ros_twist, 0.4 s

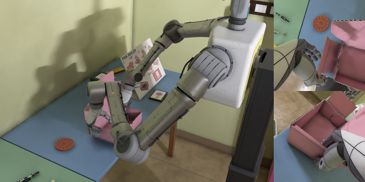R 588 -100 24, 4 -10 -99, -2 99 -10, 3, tips 17 41 132, 23 60 133, 6 60 132, -11 60 130. L 536 200 150, -35 -51 -78, -53 -58 62, 58, tips 13 -14 134, 25 -87 136, 7 -88 135, -11 -89 132. Base. Camera -143 1184 1051, 39 -77 -51, -88 -48 3

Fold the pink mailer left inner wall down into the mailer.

right_twist: {linear: {x: 0.000, y: 0.000, z: 0.000}, angular: {x: 0.00, y: 0.00, z: 0.00}}
right_gripper: {position: 0.000}
right_thumb: {thumb_x: 0.000, thumb_y: 0.000, thumb_z: 0.000}
right_index: {index_x: 0.000, index_y: 0.000, index_z: 0.000}
right_middle: {middle_x: 0.000, middle_y: 0.000, middle_z: 0.000}
right_ring: {ring_x: 0.000, ring_y: 0.000, ring_z: 0.000}
left_twist: {linear: {x: -0.023, y: -0.042, z: 0.001}, angular: {x: 0.16, y: -0.38, z: -0.20}}
left_gripper: {position: 0.066}
left_thumb: {thumb_x: -0.002, thumb_y: 0.006, thumb_z: 0.000}
left_index: {index_x: -0.001, index_y: -0.013, index_z: -0.001}
left_middle: {middle_x: 0.000, middle_y: -0.008, middle_z: 0.000}
left_ring: {ring_x: 0.000, ring_y: -0.008, ring_z: 0.000}
cmd_vel: {linear: {x: 0.000, y: 0.000}, angular: {z: 0.000}}
